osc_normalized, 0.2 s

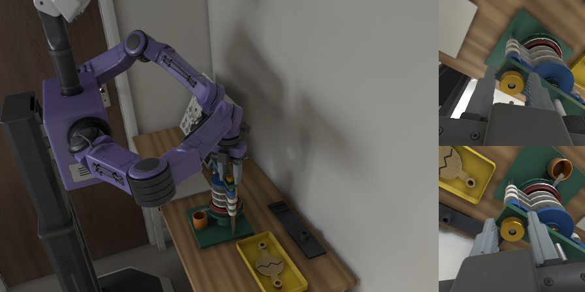R 438 -304 247, 0 0 -100, -66 75 0, 39. L 447 -147 247, 0 0 -100, 37 -93 0, 39. Base. Camera 94 -1236 974, 27 81 -52, 93 -36 -6

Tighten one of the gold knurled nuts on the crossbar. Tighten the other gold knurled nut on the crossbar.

[-0.001, 0.002, 0.010, -0.002, -0.003, -0.143, 0.60, -0.002, 0.001, 0.007, -0.011, 0.004, -0.141, 0.60, 0.000, 0.000, 0.000]
